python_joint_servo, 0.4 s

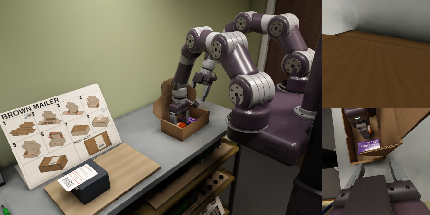R joints 5 37 40 66 42 48 -130, 511 -118 119, 0 50 -87, 100 6 3, 74. L joints -18 48 31 73 0 28 21, 477 54 34, -1 0 -100, 5 -100 0, 79. Torso joints 779. Base. Camera -253 846 682, 66 -60 -46, -69 -73 -3
right.servo_j([0.087, 0.643, 0.703, 1.150, 0.731, 0.838, -2.276])
right.gripper.move(0.074)
left.servo_j([-0.315, 0.840, 0.542, 1.282, -0.004, 0.483, 0.366])
left.gripper.move(0.079)
torso.move(0.779)
base.move(0.000, 0.000, 0.000)

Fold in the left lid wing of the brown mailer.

right.servo_j([0.036, 0.637, 0.764, 1.206, 0.692, 0.700, -2.239])
right.gripper.move(0.073)
left.servo_j([-0.255, 0.561, 0.555, 1.477, 0.013, 0.511, 0.182])
left.gripper.move(0.076)
